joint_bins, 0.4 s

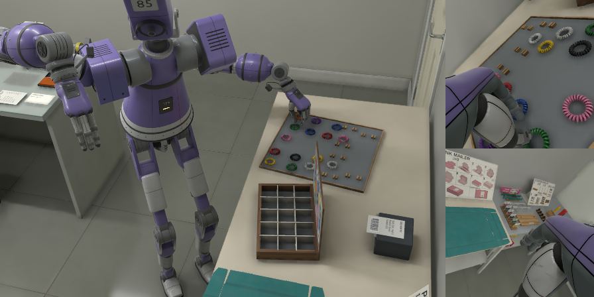R joints 17 126 28 101 116 -71 26, 431 -321 572, 0 0 -100, 100 0 0, 96, tips 15 -12 123, 21 106 124, 4 106 125, -13 107 122. L joints -33 10 63 108 68 -55 -34, 79 536 49, 0 0 -100, -91 -40 0, 5, tips 15 -33 124, 16 -61 125, 6 -43 74, -10 -40 66. Torso joints 489. Base. Camera 1574 -434 1397, -71 30 -64, 43 90 -6

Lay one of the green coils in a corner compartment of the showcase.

128 128 128 128 128 128 128 255 128 128 128 128 128 128 128 128 128 128 128 128 133 127 122 118 127 135 119 13 128 128 128 128 128 128 128 128 128 128 128 128 128 128 128 128
